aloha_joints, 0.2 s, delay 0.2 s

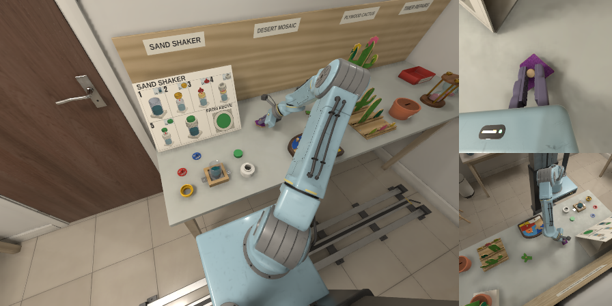R joints 50 53 19 92 -124 -51 -108, 590 -249 31, 44 52 -73, 76 -65 0, 12. Torso joints 469. Base. Camera 10 157 649, 57 -22 -79, -37 -93 0
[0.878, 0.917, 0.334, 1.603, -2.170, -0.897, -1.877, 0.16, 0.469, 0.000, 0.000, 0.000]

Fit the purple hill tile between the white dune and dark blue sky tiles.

[0.889, 0.817, 0.336, 1.717, -2.084, -0.743, -1.865, 0.13, 0.469, 0.000, 0.000, 0.000]
